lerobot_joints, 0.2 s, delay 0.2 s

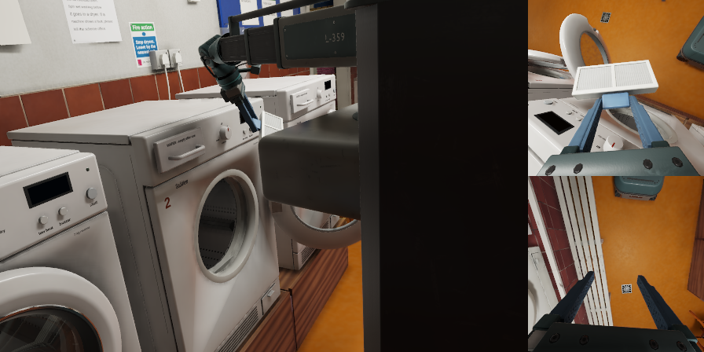R joints 0 153 190 0 -90 0, 794 -169 1108, 0 0 -100, 0 100 0, 80. L joints 70 108 122 26 -85 52, 368 748 1133, 44 -7 -90, -76 -57 -33, 49. Torso joints 858. Camera -489 -33 1344, 71 63 -31, 64 -76 -10
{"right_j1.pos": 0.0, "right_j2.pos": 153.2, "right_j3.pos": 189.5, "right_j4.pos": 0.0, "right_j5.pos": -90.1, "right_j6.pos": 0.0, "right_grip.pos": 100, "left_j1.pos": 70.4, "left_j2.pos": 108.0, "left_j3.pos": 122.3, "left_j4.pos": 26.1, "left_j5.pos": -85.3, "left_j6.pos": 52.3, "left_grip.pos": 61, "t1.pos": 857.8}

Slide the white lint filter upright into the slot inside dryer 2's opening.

{"right_j1.pos": 0.0, "right_j2.pos": 153.2, "right_j3.pos": 189.5, "right_j4.pos": 0.0, "right_j5.pos": -90.1, "right_j6.pos": 0.0, "right_grip.pos": 100, "left_j1.pos": 65.7, "left_j2.pos": 93.9, "left_j3.pos": 108.0, "left_j4.pos": 11.4, "left_j5.pos": -77.9, "left_j6.pos": 50.2, "left_grip.pos": 49, "t1.pos": 857.9}
